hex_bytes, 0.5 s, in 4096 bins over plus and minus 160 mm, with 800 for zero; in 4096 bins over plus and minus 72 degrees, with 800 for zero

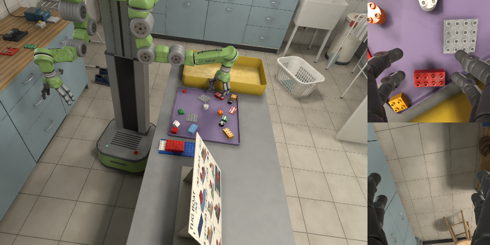R -608 937 1047, 0 100 0, 97 0 -24, 126, tips 18 -74 147, 18 74 147, -18 74 147, -18 -74 147. L 290 971 1231, -14 98 -15, -72 0 69, 71, tips 18 43 146, 18 -43 147, -18 -44 147, -18 43 146. Base. Camera 1044, 6 71 70, 100 -8 0

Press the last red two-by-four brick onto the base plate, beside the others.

8067FF7FD8008008000008008008008008008008008008008008008006D581D83880C8077B670D800800800800800800800800800800800800800800800
